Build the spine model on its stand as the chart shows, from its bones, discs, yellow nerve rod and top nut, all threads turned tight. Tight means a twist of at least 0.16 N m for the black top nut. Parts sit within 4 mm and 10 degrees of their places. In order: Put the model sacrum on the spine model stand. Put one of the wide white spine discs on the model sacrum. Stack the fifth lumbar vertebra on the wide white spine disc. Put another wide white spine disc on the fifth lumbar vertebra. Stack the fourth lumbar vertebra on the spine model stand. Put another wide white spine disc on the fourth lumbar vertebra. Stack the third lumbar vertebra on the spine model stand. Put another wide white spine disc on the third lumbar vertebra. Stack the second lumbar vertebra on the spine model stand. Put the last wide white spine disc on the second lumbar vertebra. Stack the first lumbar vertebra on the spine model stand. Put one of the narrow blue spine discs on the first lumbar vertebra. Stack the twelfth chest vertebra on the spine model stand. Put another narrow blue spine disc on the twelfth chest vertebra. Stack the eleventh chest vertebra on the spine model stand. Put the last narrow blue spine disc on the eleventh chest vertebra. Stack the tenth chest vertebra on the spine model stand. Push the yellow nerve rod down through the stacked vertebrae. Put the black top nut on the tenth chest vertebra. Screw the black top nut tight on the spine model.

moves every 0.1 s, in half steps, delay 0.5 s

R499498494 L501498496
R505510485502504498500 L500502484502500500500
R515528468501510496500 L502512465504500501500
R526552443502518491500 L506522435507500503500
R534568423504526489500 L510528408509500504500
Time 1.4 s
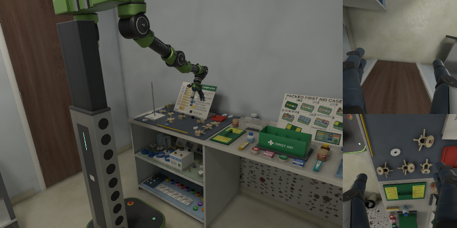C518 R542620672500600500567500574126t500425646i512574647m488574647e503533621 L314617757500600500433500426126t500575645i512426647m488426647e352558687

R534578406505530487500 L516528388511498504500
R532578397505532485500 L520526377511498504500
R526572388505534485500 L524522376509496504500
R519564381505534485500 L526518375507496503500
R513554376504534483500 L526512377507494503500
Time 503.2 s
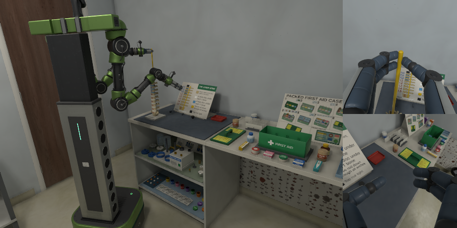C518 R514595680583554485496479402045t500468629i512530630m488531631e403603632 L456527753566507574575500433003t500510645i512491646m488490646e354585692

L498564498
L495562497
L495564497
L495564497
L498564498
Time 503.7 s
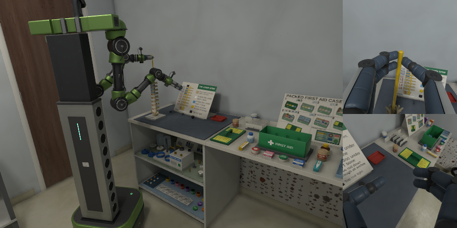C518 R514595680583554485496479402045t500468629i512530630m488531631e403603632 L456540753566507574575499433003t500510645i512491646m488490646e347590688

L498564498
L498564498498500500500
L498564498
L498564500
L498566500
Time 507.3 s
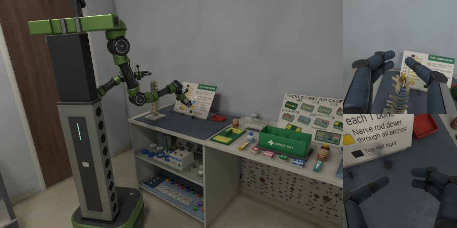C518 R529642717556582510542482411038t500472629i512527631m488527630e434600652 L447572749566503575575498434020t500519645i512482646m488482647e328600677

L419388514518488480500
L408400510520486479500
L397410509520484477500
L389418506520484477500
L384422503519482475500
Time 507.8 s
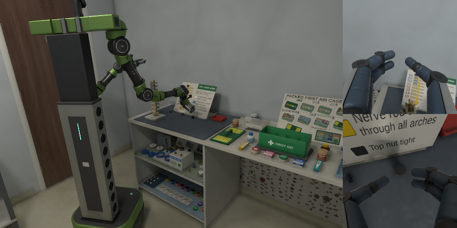C518 R533657727545588514553486416038t500472629i512527631m488527630e445595659 L437545755561488578578495438020t500519645i512482646m488482647e329599680

L386420505519482475500
L393412505519482475500
L397406507520484477500
L401406506520484479500
L409416506518486480500
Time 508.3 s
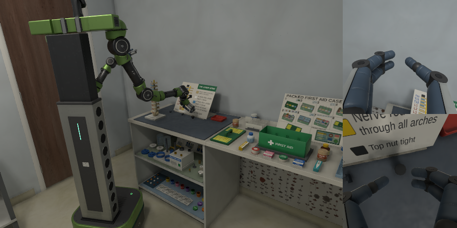C518 R533657727545588514553486416038t500472629i512527631m488527630e445595659 L417522759550467580583491445020t500519645i512482646m488482647e326599681

L423430503515488482500
L447454502510492488500
L471476498
hold
hold
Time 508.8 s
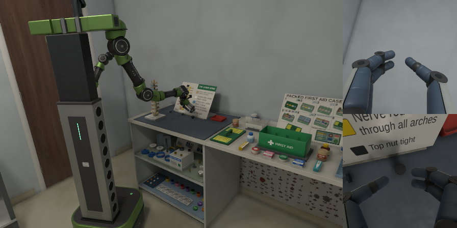C518 R533657727545588514553486416038t500472629i512527631m488527630e445595659 L397505760535451580587484453020t500519645i512482646m488482647e322600682

hold
hold
R506516501
R513534501
R521550503
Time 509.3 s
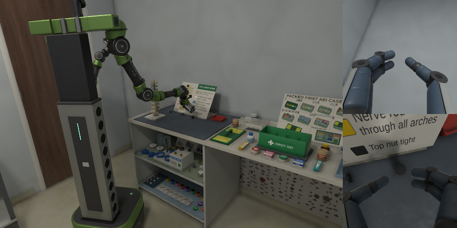C518 R533657727545588514553486416038t500472629i512527631m488527630e445595659 L384494761525442578588479457020t500519645i512482646m488482647e323599685

R524552505
R522548505
R517540504502500500500
R511528504
R506518501
R502508500500500500500
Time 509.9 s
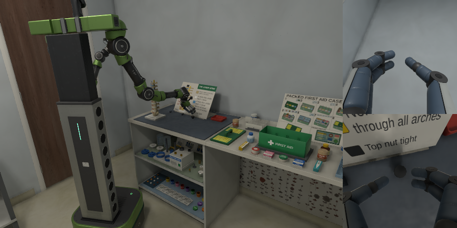C518 R535662728545588514553486416038t500472629i512527631m488527630e448594660 L384494761524442578588479457020t500519645i512482646m488482647e323599685

hold
hold
hold
hold
Rt500508500i500491500m500492500
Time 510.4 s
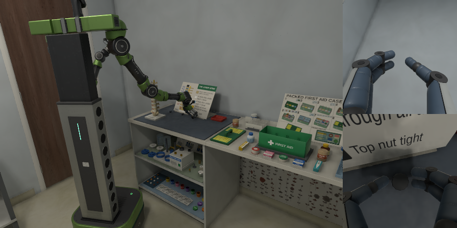C518 R539671729545588514553487416038t500472629i512527631m488527630e454590663 L385494761524442578588479457020t500519645i512482646m488482647e323599685

Rt500501500i500499500m500499500
Rt500503499i500497499m500498500
Rt500505500i500495499m500495500
Rt500504500i500495500m500495500
Rt500504501i500495500
Rt500499500i500496500m500501500
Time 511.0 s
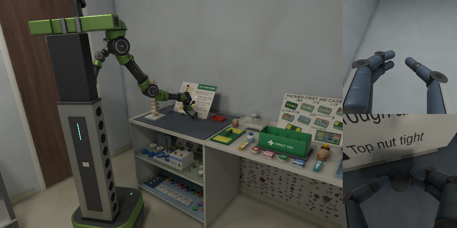C518 R540671729545588514553487416031t500476629i512524631m488524630e454590664 L384494761524442578588479457020t500519645i512482646m488482647e323599685

Rt500502499i500500499m500499499
Rt500504498i500499499m500497499
Rt500506497i500499499m500495498
hold
Ri500498499m500494498
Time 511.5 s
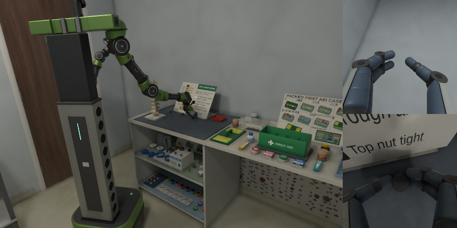C518 R540671729545588514553487416024t500479629i512519630m488521631e454590664 L384494761524442578588479457020t500519645i512482646m488482647e323599685

hold
Rt500504499
hold
hold
R498488500
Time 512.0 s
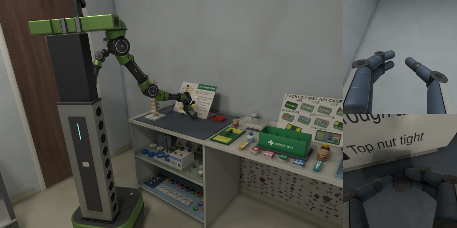C518 R540671729545588514553487416022t500481628i512517629m488522630e454590664 L384494761524442578588479457020t500519645i512482646m488482647e323599685

R496478501
R488460501
R473446498
R440452497497504497500
R404468493495506495500
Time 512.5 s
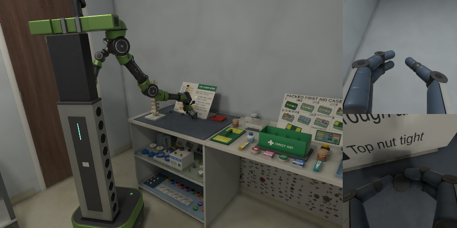C518 R540671729545588514553487416021t500481629i512517629m488521630e454590664 L384494761524442578588479457020t500519645i512482646m488482647e323599685

R377484489494510493500
R365492483496510493500
R364496477498510492500
R362498471498510492500
R364498467498512490500
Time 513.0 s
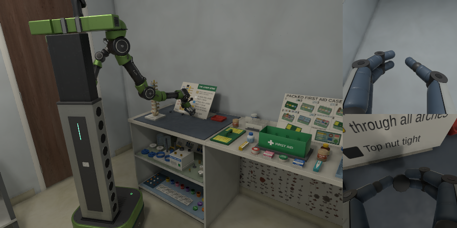C518 R536664729545588514553486416021t500481629i512517629m488521630e449593661 L385494761524442578588479457020t500519645i512482646m488482647e323599685

R365500464498512490500
R365502464500512490500
R364506469500510490500
R362506478500506492500
R362504486501502494500
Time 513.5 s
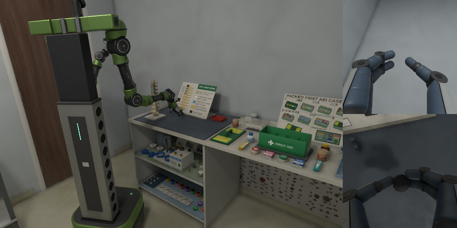C518 R506662725551586507545481413021t500481629i512517629m488521630e425602649 L384494761524442578588479457020t500519645i512482646m488482647e323599685

R364492496498498500500
R367480503495496505500
R370468513492494512500
R372462522491492514500
R375464536493490516500
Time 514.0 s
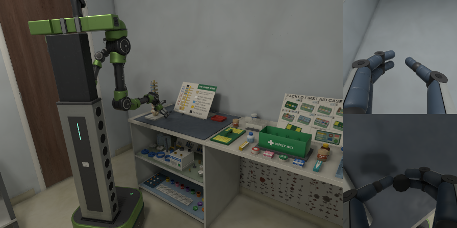C518 R481663719557582503537477410021t500481629i512517629m488521630e408603631 L384494761524442578588479457020t500519645i512482646m488482647e323599685

R381472553495490515500
R391488571501490512500
R403504587507488511500
R413524595510488508500
R423538595511490506500
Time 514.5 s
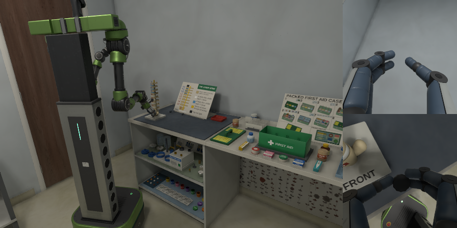C518 R451658722553585501541475412021t500481629i512517629m488521630e408602621 L384494761524442578588479457020t500519645i512482646m488482647e323599685

R438548579511492504500
R452552562511492504500
R470550539
R482544522
R490532510
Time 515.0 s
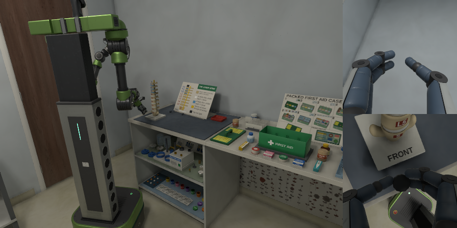C518 R430658738547588507550481415021t500481629i512517629m488521630e413603631 L384494761524442578588479457020t500519645i512482646m488482647e323599685

R495524503502498502500
hold
R500506498i500499500m500493497
hold
hold
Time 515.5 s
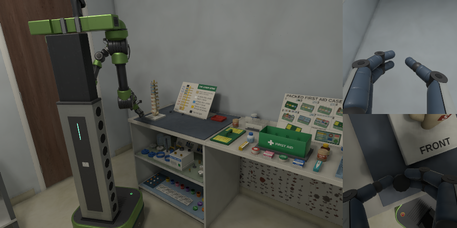C518 R422669749545588514553486416021t500481629i512517629m488521630e412603641 L384494761524442578588479457020t500519645i512482646m488482647e323599685

hold
hold
hold
hold
R502498500
